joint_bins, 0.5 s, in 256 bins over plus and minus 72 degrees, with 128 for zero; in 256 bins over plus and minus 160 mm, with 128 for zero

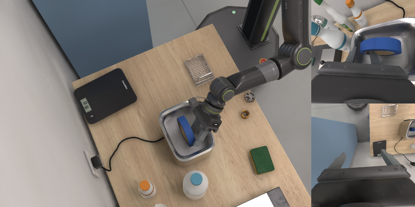R joints 119 -6 6 26 -116 32, 613 73 523, 0 0 -100, 0 100 0, 110. L joints 13 52 85 -155 58 -7, 594 610 149, 64 38 -66, 0 -87 -50, 40. Torso joints 860. Camera 776 901 1480, -8 -33 -94, -92 40 -6

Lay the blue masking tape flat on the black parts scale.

127 128 129 128 127 128 255 128 128 127 128 128 127 1 128
